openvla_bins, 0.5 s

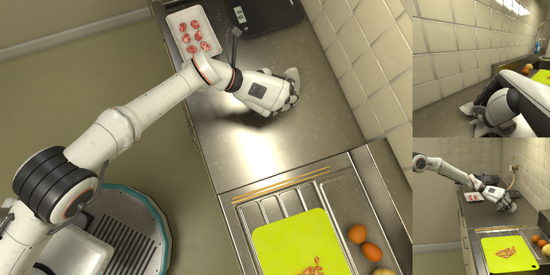R 237 -158 885, 54 -20 82, 76 54 -37, 4, tips 21 48 177, 31 71 178, 5 75 180, -17 75 172, -39 73 155. Camera 873, -1 -23 -97

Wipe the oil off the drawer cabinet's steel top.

145 195 112 128 128 128 0 128 128 128 128 128 128 128 128 128 128 127 128 128 128 128
